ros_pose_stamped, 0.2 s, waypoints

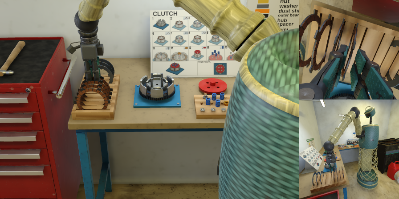R 801 -558 132, -1 0 -100, 31 -95 0, 18. Base. Camera 103 688 895, 30 -80 -53, -94 -34 -3
pose: {position: {x: 0.8007, y: -0.5584, z: 0.1322}, orientation: {x: -0.987, y: -0.158, z: 0.004, w: 0.001}}
gripper: {position: 0.0180}
base: {forward: 0.0000, left: 0.0000, turn_left: 0.000}

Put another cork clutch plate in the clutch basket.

pose: {position: {x: 0.7996, y: -0.5583, z: 0.1328}, orientation: {x: -0.987, y: -0.158, z: 0.004, w: 0.001}}
